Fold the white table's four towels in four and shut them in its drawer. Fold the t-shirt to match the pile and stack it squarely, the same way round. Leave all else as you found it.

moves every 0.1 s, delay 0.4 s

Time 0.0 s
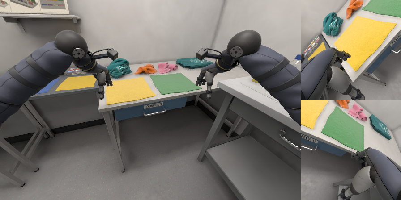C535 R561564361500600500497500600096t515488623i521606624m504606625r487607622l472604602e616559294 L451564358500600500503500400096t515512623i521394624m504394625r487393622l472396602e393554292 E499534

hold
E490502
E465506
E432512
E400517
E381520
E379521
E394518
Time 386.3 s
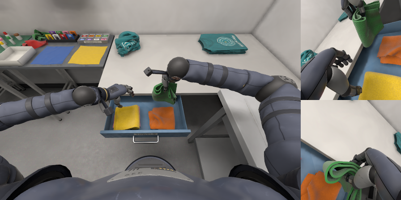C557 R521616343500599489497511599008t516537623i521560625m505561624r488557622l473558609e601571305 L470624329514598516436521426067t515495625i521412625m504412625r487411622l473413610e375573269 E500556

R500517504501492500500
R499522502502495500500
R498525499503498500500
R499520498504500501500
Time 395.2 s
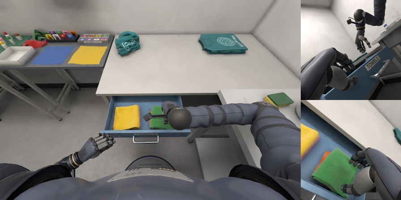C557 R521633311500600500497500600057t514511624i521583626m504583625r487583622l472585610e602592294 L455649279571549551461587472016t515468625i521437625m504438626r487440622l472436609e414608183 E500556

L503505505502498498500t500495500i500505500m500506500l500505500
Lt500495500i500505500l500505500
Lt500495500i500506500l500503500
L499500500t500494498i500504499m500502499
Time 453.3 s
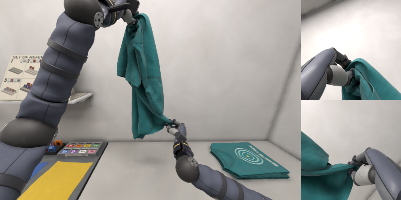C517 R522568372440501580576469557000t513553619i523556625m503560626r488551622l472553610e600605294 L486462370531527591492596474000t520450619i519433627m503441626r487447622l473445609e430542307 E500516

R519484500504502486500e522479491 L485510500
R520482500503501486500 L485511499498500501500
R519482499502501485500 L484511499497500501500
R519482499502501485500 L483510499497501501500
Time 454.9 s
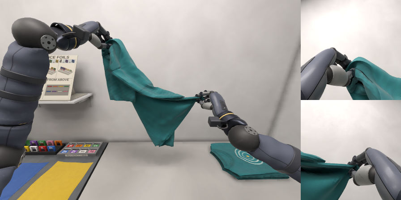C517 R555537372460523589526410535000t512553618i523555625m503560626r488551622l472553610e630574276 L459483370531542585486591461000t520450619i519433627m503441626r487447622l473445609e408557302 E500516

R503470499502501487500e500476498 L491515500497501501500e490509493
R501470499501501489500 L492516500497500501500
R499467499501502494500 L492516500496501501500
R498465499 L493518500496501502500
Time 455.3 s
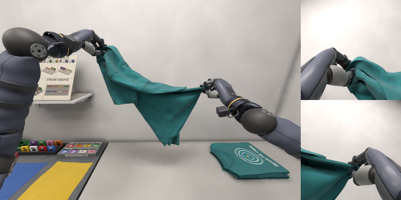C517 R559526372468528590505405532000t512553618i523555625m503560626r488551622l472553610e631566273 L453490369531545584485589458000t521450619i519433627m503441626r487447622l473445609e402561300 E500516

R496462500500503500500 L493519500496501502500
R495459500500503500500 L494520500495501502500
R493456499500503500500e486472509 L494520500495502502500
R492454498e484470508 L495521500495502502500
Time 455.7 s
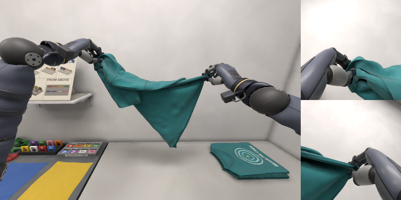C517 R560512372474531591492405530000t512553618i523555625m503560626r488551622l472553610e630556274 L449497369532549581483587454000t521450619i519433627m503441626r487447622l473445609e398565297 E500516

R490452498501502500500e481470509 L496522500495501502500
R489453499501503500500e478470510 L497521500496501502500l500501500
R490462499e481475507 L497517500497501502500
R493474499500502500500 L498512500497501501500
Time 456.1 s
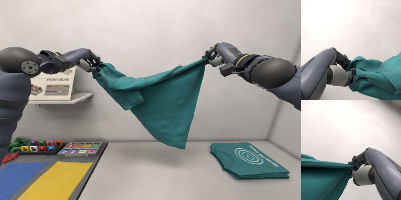C517 R558495372478531592493405530000t512553618i523555625m503560626r488551622l472553610e625546278 L447506369532555577479583449000t521450619i519433627m503441626r487447622l473445609e395569295 E500516

R498486499 L500506500
hold
hold
R501500500
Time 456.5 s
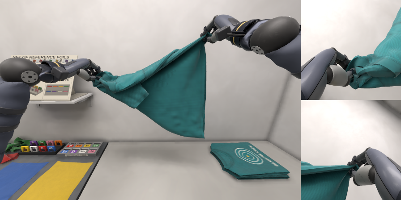C517 R554475372480531593493405530000t512553618i523555625m503560626r488551622l472553610e617533281 L446515369532560573476580445000t521450619i519433627m503442626r487447622l473445609e393573292 E500516

hold
hold
hold
L500500499
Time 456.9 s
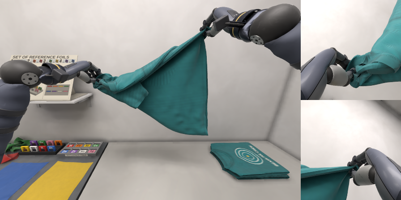C517 R553472372481531593494405531000t512553618i523555625m503560626r488551622l472553610e614531282 L445517369532561572476579443000t521450619i519433627m503442626r487447622l473446609e392574292 E500516

hold
hold
hold
hold
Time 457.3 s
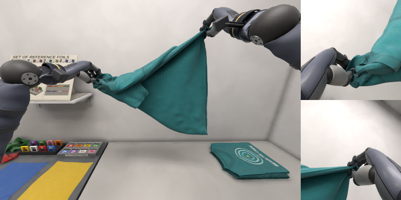C517 R553472372481531593494405530000t512553618i523555625m503560626r488551622l472553610e615531282 L445517369532562572476579443000t521450619i519433627m503442626r487447622l473446609e392574292 E500516

hold
hold
hold
hold
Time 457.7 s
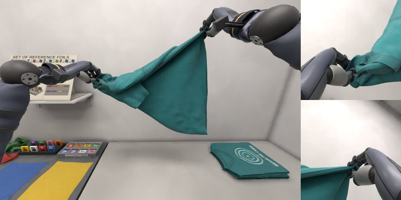C517 R553472372481531593494405530000t512553618i523555625m503560626r488551622l472553610e614531282 L445517369532562572476579443000t521450619i519433627m503442626r487447622l473446609e392574292 E500516

hold
R498493499 L504507500499501501500
R495486499 L508515500497502502500
R491480499 L513523501495504503500
R488476499 L518528501494505503500t500474483
R485474499 L521528501494505504500i501533487
R485474499 L522526501493505504500
R484476499 L523524501493505503500m501511494
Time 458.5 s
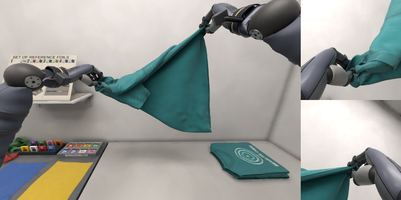C517 R552468372481531593494405530000t512553618i523555625m503560626r488551622l472553610e613529282 L448521369532564570473577442000t521450619i519433627m503442625r487447622l473446609e392575292 E500516

R483477499e478482501 L524523501494505503500
R480478499e477482500 L526521500494506504500t498474483r500501500
R478477498 L528519501494507504500i500533486
R476479499 L530518501495507504500
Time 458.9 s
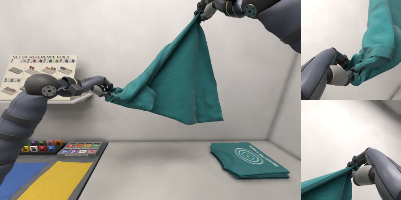C517 R545457372481531593494405531000t512553618i523555625m503560626r488551622l472553610e605522284 L457533370534572560465569437000t523449619i519433627m504444625r487447622l473446609e394578293 E500516

R476480500 L530517501495506504500m501510495
R480484499 L524512501496505504500l499501500
R486489498 L517507500497503503500
R493494498 L510504499
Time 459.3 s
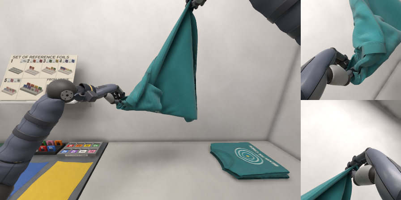C517 R536448371481531593494405531000t512553618i523555625m503560626r488551622l472553610e594514285 L469543370536579550455561435000t524448619i520433627m503445624r487448622l473446609e399580297 E500516

L503502499500501500500
L500501500i498534486
hold
hold
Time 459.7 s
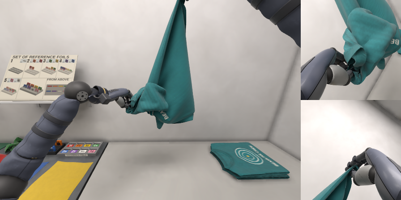C517 R528442371481531593493405531000t512553618i523555625m503560626r488551622l472553610e584509286 L479547370535583544449556435000t525448619i521433627m503446624r487448622l472446609e405579301 E500516

hold
hold
hold
Lt496476485i498533487
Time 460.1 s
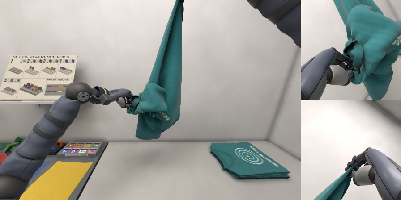C517 R528442371481531593494405530000t512553618i523555625m503560626r488551622l472553610e583509286 L479548370536583544449556435000t525448619i521433628m503446624r487448622l472446609e406580301 E500516

Lt494487494i499526491m501503498r500497500l500497500
Lt491507503i499514496m501497500r500493500l499493500
Lt490518505i499507497m500493501r500491500l500493500
Lt489520505m500493502l500493500
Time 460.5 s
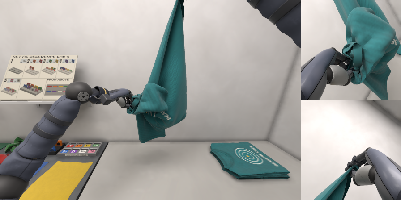C517 R528442371481531593494405530000t512553618i523555625m503560626r488551622l472553610e583509286 L479548370536583544449556435000t525448619i521433628m503447624r487448622l472446609e405580301 E500516

Lt492516503i500503498l501496500
Lt495514501i500498499m500495500r500496500l500495500
Lt499504500i500497501l500496500
Lt502499500i500496501
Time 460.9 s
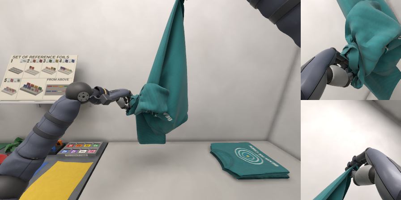C517 R528442371481531593494405530000t512553618i523555625m503560626r488551622l472553610e583509286 L479548370535583543448556435004t518460623i521439625m504442624r487441622l472440609e406580301 E500516

hold
Lt502501500i500496500m500497500r500496500l500497500
hold
Lr500497500
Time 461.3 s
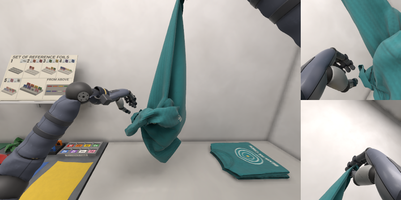C517 R528442371481531593494405530000t512553618i523555625m503560626r488551622l472553610e583509286 L479548370535583543448556435021t513474625i521438625m504436625r487436622l472434609e405580301 E500516

hold
Lt500503500i500497500m500497500r500497500l500496500
Li500497500
Ll500497500
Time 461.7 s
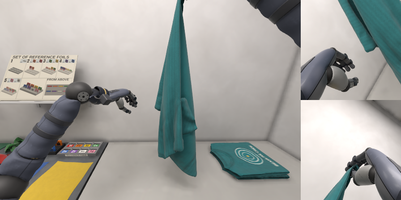C517 R528442371481531593494405530000t512553618i523555625m503560626r488551622l472553610e583509286 L479548370535583543448556435024t515473625i521434625m504434625r487433622l472431609e405580301 E500516

hold
Lt500504500i500496500m500496500r500497500l500497500
hold
hold
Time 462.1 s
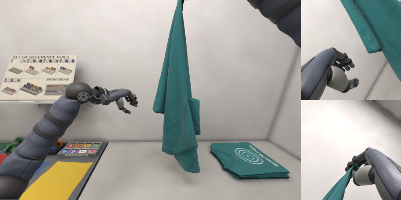C517 R528442371481531593494405530000t512553618i523555625m503560626r488551622l472553610e583509286 L479548370535583544448556435029t515476625i521431625m504431625r487430622l472428609e405580301 E500516

hold
L499500498t500503500i500497500m500497500r500496500l500496500
L495500494503500498500
L489500489506500496500t500505500i500496500m500495500r500495500l500495500
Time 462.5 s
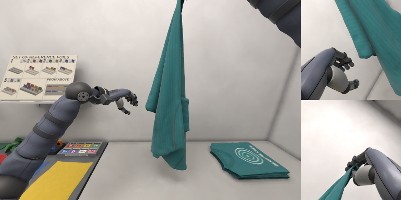C517 R528442371481531593494405530000t512553618i523555625m503560626r488551622l472553610e583509286 L479548370535583544448556435036t515479625i521427625m504427625r487427622l472425609e405580301 E500516

L483501483508500493500i500497500
L479501478510500491500t500505500i500496500m500496500r500496500l500496500
L475502475512500490500
L474502474512500489500
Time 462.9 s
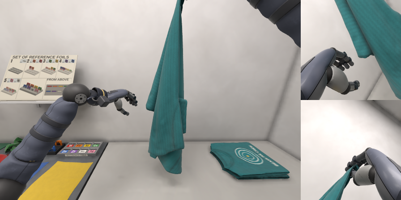C517 R528442371481531593494405530000t512553618i523555625m503560626r488551622l472553610e583509286 L477548369537581546450559437042t515482625i521424625m504424625r487424622l473421609e404581300 E500516

L474502473512500489500
L475502473513500490500
L477502475512500491500
L481502480509501492500
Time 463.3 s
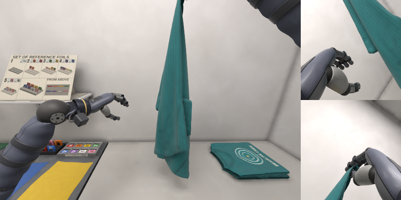C517 R528442371481531593494405530000t512553618i523555625m503560626r488551622l472553610e583509286 L468548359547566558459575448051t515486625i521420625m504420625r487420622l473417609e394592289 E500516

L490501490505501495500e491506479
L498500498
hold
hold
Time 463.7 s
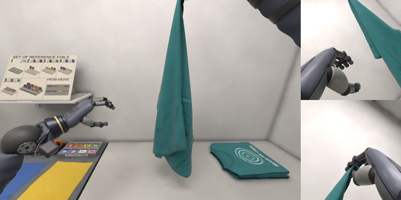C517 R528442371481531593494405530000t512553618i523555625m503560626r488551622l472553610e583509286 L459548348555547569471588463052t515487625i521420625m504420625r487419622l473417609e384603271 E500516

hold
hold
hold
hold
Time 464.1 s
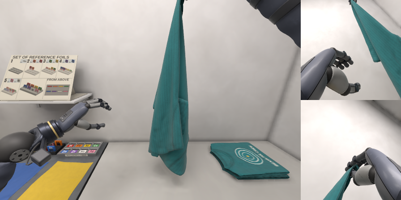C517 R528442371481531593494405530000t512553618i523555625m503560626r488551622l472553610e583509286 L457548347556544570473590466052t515487625i521420625m504420625r487419622l473417609e382605265 E500516

hold
hold
hold
hold
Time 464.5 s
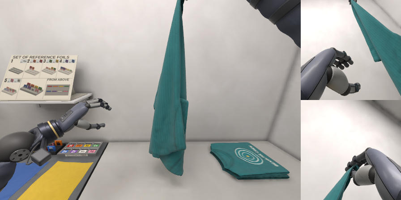C517 R528442371481531593494405530000t512553618i523555625m503560626r488551622l472553610e583509286 L457548347557544570473590466052t515487625i521420625m504420625r487419622l473417609e382605266 E500516

hold
hold
hold
hold
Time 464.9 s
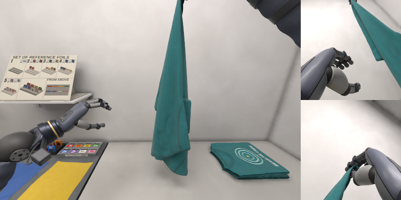C517 R528442371481531593494405530000t512553618i523555625m503560626r488551622l472553610e583509286 L457548347556544570473590466052t515487625i521420625m504420625r487419622l473417609e382605266 E500516

hold
hold
hold
hold
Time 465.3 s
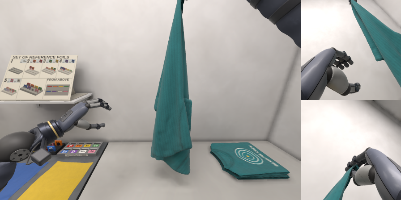C517 R528442371481531593494405530000t512553618i523555625m503560626r488551622l472553610e583509286 L457548347556544570473590466052t515487625i521420625m504420625r487419622l473417609e382605266 E500516

hold
hold
hold
hold
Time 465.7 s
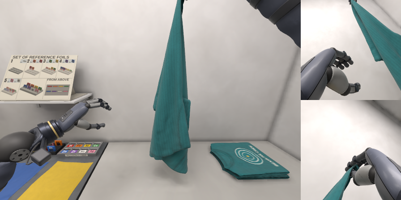C517 R528442371481531593494405530000t512553618i523555625m503560626r488551622l472553610e583509286 L457548347556544570473590466052t515487625i521420625m504420625r487419622l473417609e382605266 E500516

hold
hold
hold
hold
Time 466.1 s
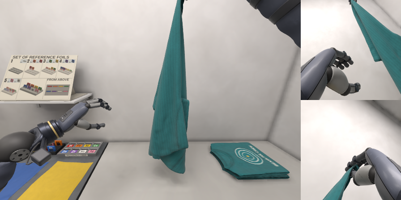C517 R528442371481531593494405530000t512553618i523555625m503560626r488551622l472553610e583509286 L457548347556544570473590466052t515487625i521420625m504420625r487419622l473417609e382605266 E500516

hold
hold
hold
hold
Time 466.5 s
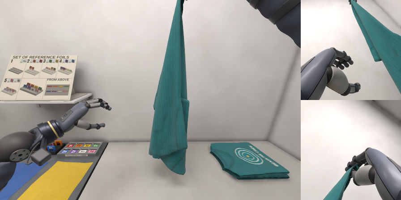C517 R528442371481531593494405530000t512553618i523555625m503560626r488551622l472553610e583509286 L457548347556544570473590466052t515487625i521420625m504420625r487419622l473417609e382605266 E500516

hold
hold
hold
hold
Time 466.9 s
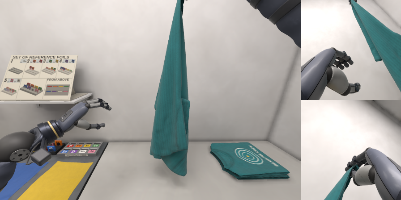C517 R528442371481531593494405530000t512553618i523555625m503560626r488551622l472553610e583509286 L457548347556544570473590466052t515487625i521420625m504420625r487419622l473417609e382605266 E500516

hold
R500496500e500496498 L500497500
R500490500e500489498 L500490500e500490500
R500482499e500482499 L500482499e500483500
R500476498e498478500 L500476499e500478502
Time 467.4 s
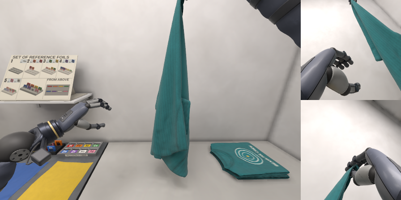C517 R528442371481531593494405530000t512553618i523555625m503560626r488551622l472553610e583509286 L457548347556544570473590466052t515487625i521420625m504420625r487419622l473417609e382605266 E500516

R500473498e495477500 L500474499e500476503
R500476499e497478500 L500477499e500478502
R500478500e499479500 L500479500e500479500
R500479500e501479500 L500479500e500480500
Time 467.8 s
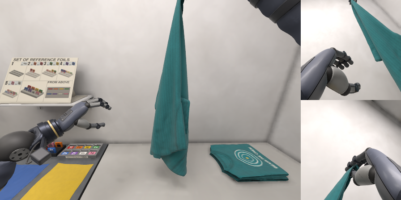C517 R528441371481531593494405530000t512553618i523555625m503560626r488551622l472553610e583510285 L457547347557544570473590466052t515487625i521420625m504420625r487419622l473417609e382606266 E500516

R500479500e501479500 L500479500e500479500
R501479499e501479500 L501479499e500479500
R501481499e503480500 L500482499e500480498
R500487499e506484500 L500488499e500485496
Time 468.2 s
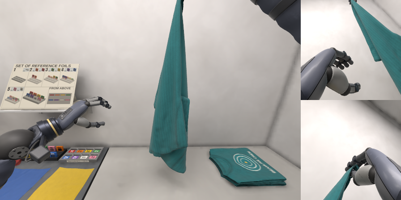C517 R528440371481531593494405530000t512553618i523555625m503560626r488551622l472553610e581509285 L457546347556544570473590465052t515487625i521420625m504420625r487419622l473417609e382605267 E500516

L500495500
hold
hold
hold
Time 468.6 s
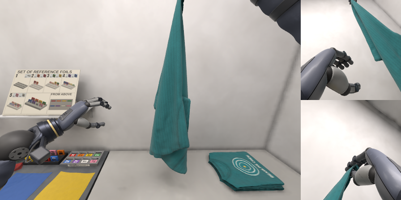C517 R528441371481531593494405530000t512553618i523555625m503560626r488551622l472553610e582509285 L457547347556544570473590466052t515487625i521420625m504420625r487419622l473417609e382605266 E500516

hold
hold
hold
hold
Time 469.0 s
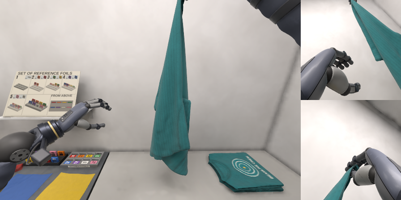C517 R528442371481531593494405530000t512553618i523555625m503560626r488551622l472553610e583509285 L457548347556544570473590466052t515487625i521420625m504420625r487419622l473417609e382605265 E500516

hold
hold
hold
hold
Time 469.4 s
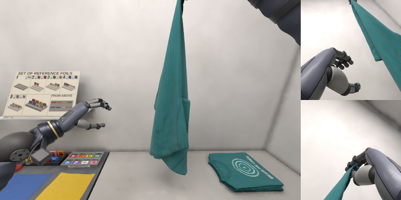C517 R528442371481531593494405530000t512553618i523555625m503560626r488551622l472553610e583509285 L457548347557544570473590466052t515487625i521420625m504420625r487419622l473417609e382605266 E500516

hold
hold
hold
hold
hold
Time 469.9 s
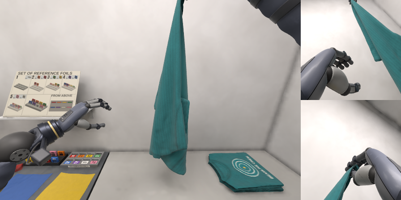C517 R528442371481531593494405530000t512553618i523555625m503560626r488551622l472553610e583509285 L457548347557544570473590466052t515487625i521420625m504420625r487419622l473417609e382605266 E500516

hold
hold
hold
hold
